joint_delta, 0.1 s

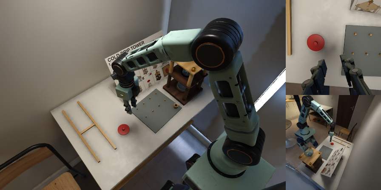R joints -16 27 -1 105 -1 52 -6, 477 112 171, -5 -4 -100, 37 -93 1, 34. Torso joints 400. Base. Camera 79 401 914, 45 -41 -80, -67 -75 1

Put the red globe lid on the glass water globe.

R474544506512507426539500 B500500500
